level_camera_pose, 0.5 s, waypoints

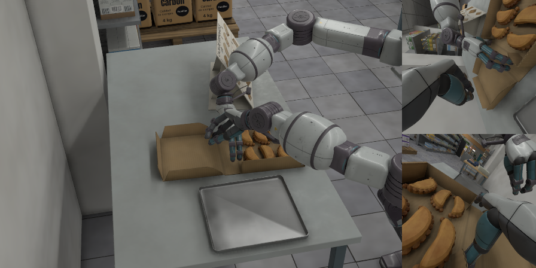R 70 1180 1483, 2 98 -18, 7 -19 -98, 119, tips 22 -44 130, 30 159 130, 5 160 132. L -7 1027 1348, -75 66 -5, 11 5 -99, 0, tips 21 -50 153, 30 -67 155, 6 -68 154. Base. Camera 1195, -3 60 80, 100 5 0
R518795621502598482507481402119t500500500i500500500m500500500 L498757587425566495511505401000t500500500i500500500m500500500 B500500500

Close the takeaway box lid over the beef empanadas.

R518796621502598479506479402119t504502501 L483771584427568500511512401012t500510500i500492500m500493501
